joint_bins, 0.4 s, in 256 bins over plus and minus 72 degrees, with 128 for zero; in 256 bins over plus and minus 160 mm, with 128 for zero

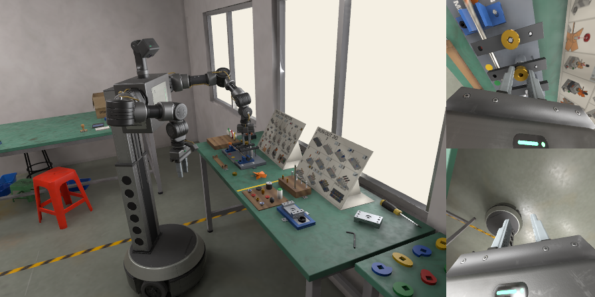R joints 114 70 -121 130 -79 1 -22, 364 -433 218, 0 0 -100, -17 -98 0, 41. L joints 95 24 -126 82 -56 9 62, 578 253 107, 0 0 -100, 100 4 0, 27. Torso joints 817. Base. Camera 803 -1637 810, -19 91 -36, 98 17 -7

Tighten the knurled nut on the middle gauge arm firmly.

128 128 128 128 128 128 128 95 129 127 125 128 130 130 45 0 128 128 128 128
